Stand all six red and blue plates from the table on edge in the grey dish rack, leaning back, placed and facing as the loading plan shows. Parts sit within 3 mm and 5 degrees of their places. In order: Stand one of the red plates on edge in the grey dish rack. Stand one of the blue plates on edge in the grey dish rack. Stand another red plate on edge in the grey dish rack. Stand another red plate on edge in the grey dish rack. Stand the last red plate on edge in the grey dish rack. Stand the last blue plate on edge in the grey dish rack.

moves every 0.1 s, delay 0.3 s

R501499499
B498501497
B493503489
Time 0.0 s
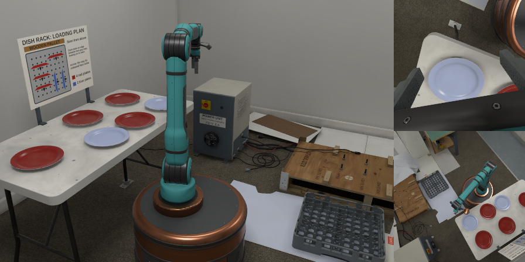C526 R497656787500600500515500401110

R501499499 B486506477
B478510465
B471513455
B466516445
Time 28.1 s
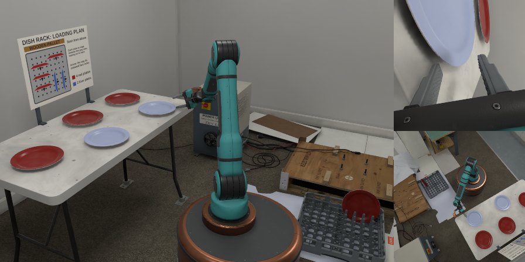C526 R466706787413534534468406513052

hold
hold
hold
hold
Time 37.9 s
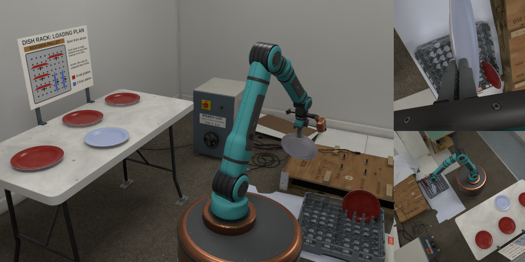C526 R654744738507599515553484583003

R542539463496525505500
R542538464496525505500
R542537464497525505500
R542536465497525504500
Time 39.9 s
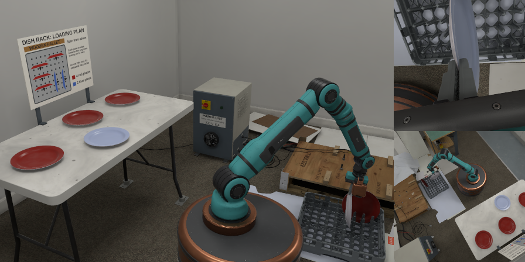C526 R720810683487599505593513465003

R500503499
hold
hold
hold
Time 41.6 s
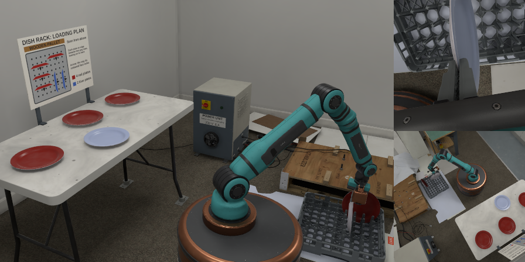C526 R722817681488599505591513461003

R502549499
R500550500500500498500
R498544500499500498500
R497531501499500497500
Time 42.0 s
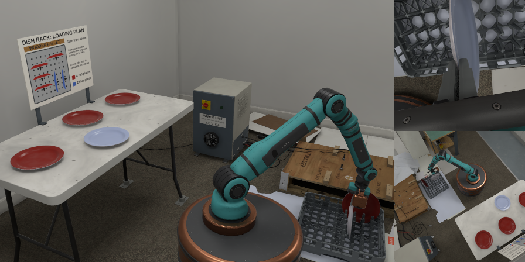C526 R724828682487599506591514460003

R497520501499500497500
R497510501
R498505501499500498540
R499501500499500499540
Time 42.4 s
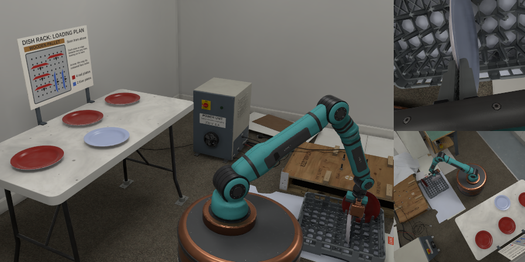C526 R724840682489599505591512460003

R499500500499500500538
R499500500500500500500
hold
hold
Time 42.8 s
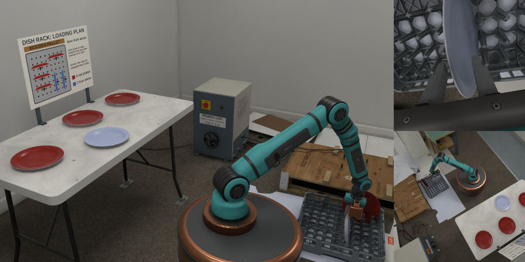C526 R723842682491600504591510460047

R500498500
hold
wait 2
R501485499
R501471499
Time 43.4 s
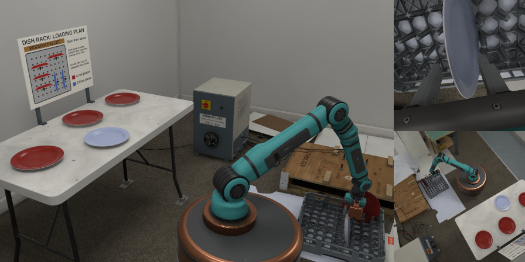C526 R723842682491599504591510460052

R494455504501498500500
R483447510503495500500
R469446518506491501500
R457448524507488501500
R447453528508486501500
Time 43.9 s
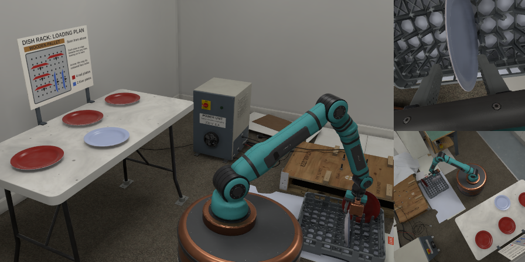C526 R723833683491599505592510461052

R442456530509485500500
R439459530509485500500
R438461530510485500500
R436462529509484500500
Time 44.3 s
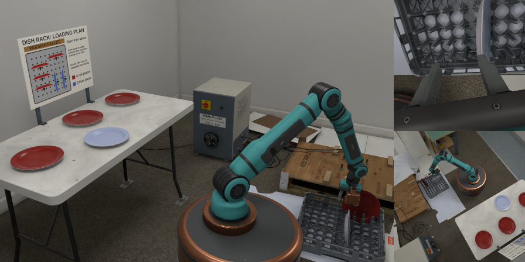C526 R709818690489599511596513474052

R436463528509484500500
R435463527509484499500
R435463527509484499500
R435462527509484499500
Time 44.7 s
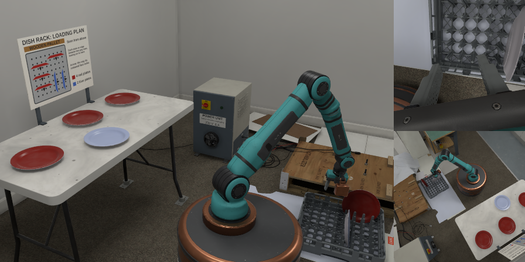C526 R690806700488597519599514492052

R436461527509484499500
R436461528509484499500
R436461528509483499500
R436461528509483499500
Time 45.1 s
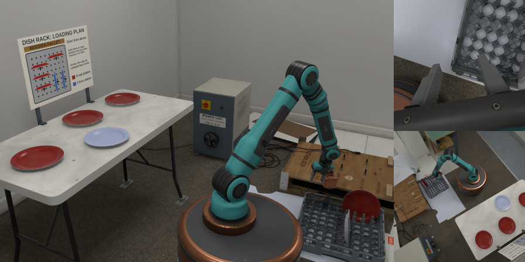C526 R670794708485596525599512510052

R437460528510483499500
R437460528510483499500
R437460529510483499500
R437460529510483500500
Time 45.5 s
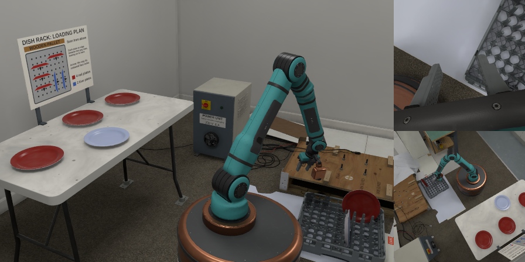C526 R653784716483594531596509526052

R437460529511483500500
R437460529511483500500
R437460529512483499500
R437460529512483499500
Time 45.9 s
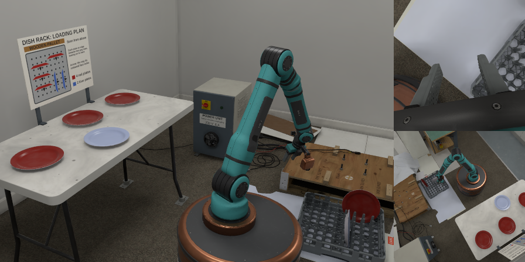C526 R630770726477590537589503546052

R437460529512482499500
R436460529513482499500
R436460529513483499500
R435461528513483499500
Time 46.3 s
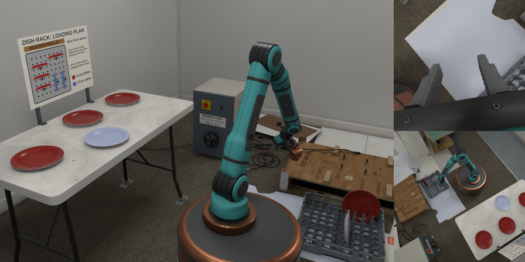C526 R611758735471586543579496562052

R435460528513483499500
R435461527514483499500
R435460527514483500500
R435460526514483500500
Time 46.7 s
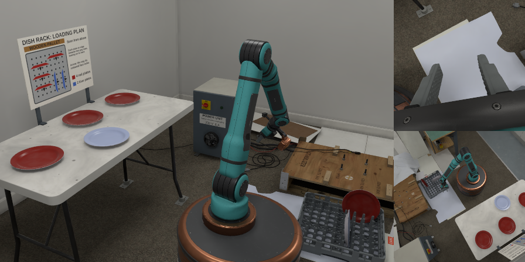C526 R593747744465581547567486573052

R435461525514483500500
R434461525515483499500
R434461524515483499500
R433461524515483499500
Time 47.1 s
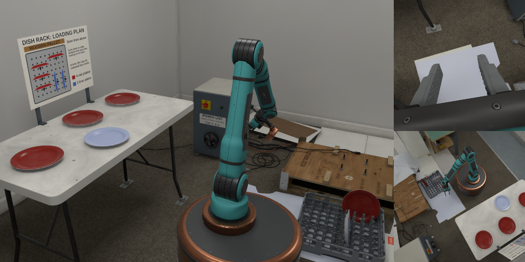C526 R570734753456574551551473582052

R433461523515483500500
R433462523515483500500
R433462524515483500500
R432463524515483500500
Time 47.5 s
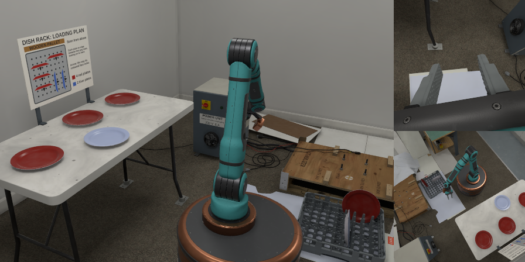C526 R549722761448567553534459585052

R431464523515483500500
R431465523515483499500
R431467523515483499500
R431468524515484499500
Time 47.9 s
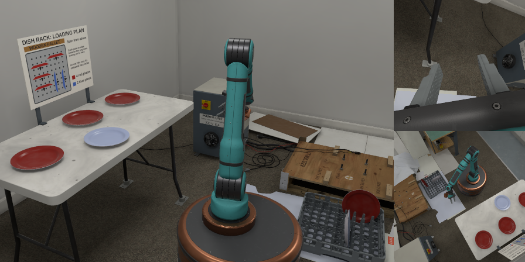C526 R528711769439559553518446582052

R430470524515484500500
R429472525515484499500
R429474525516484499500
R429477526516484499500
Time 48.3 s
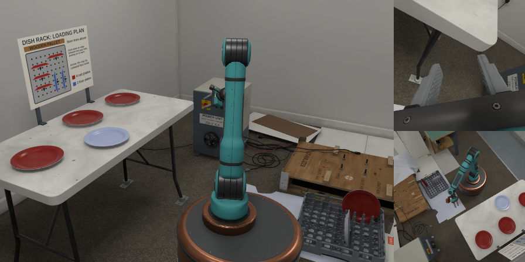C526 R506701776430552549503433574052

R428480526516484499500
R428483526515485499500
R427486526515485499500
R427489526516485498500
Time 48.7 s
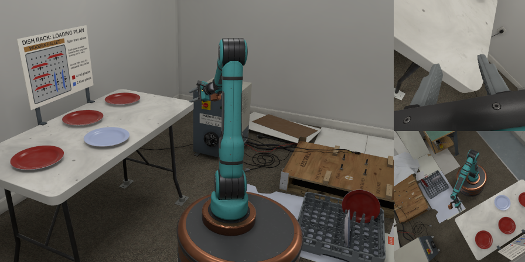C526 R487695783424546545491423564052

R426493526516485498500
R426497525516486498500
R426500524515487499500
R426504523515487499500
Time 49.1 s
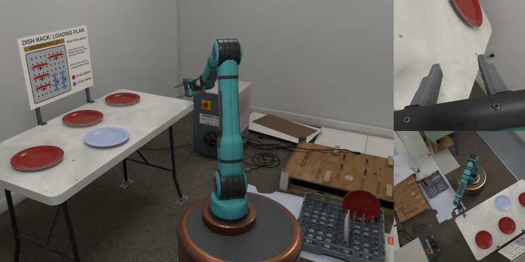C526 R464690792418541539480415548052

R427508522514488499500
R431512519513489499500
R437515516511491499500
R448515513509493499500
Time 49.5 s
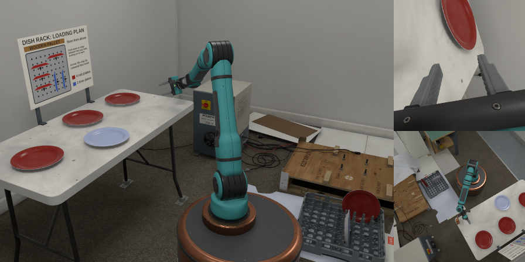C526 R441690800413537533472409529052

R459515510506495500500
R472513506504497500500
R482509504
hold
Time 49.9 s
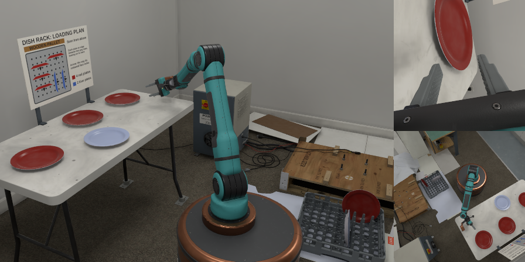C526 R421694806411535527467407514052

R495501500
hold
hold
R500499499
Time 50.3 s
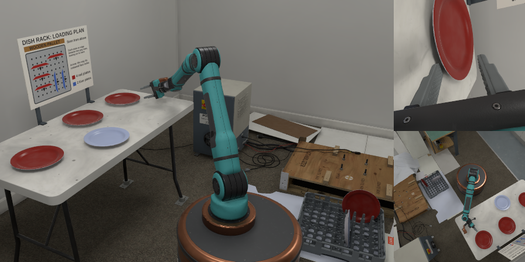C526 R413698808410535526467406510052

hold
hold
hold
R501498499
R502498498
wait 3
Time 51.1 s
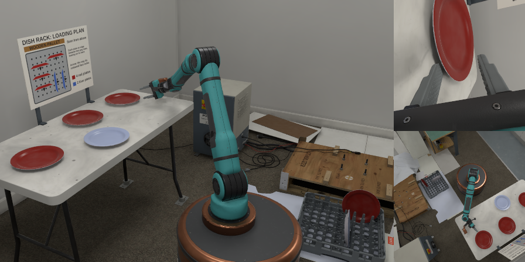C526 R413699808410534526467406510052

R500499499
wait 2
R493510500
R485520502
R479523503
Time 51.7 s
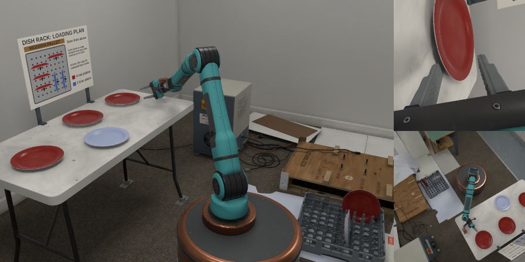C526 R413699808410534526467406510052

R477518505
R474509506
R472504507
R477500505
